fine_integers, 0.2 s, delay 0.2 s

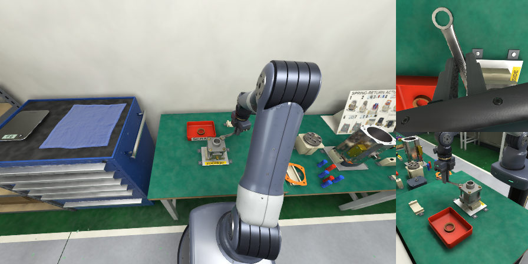R 527 -94 134, 4 -3 -100, -95 -30 -3, 13. Base. Head -3 50. Camera 21 151 753, 64 -3 -77, -5 -100 0
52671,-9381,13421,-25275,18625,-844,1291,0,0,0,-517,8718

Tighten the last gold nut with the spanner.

51663,-9848,13444,-24878,19449,-508,36,-27,-3,-2,-500,8704
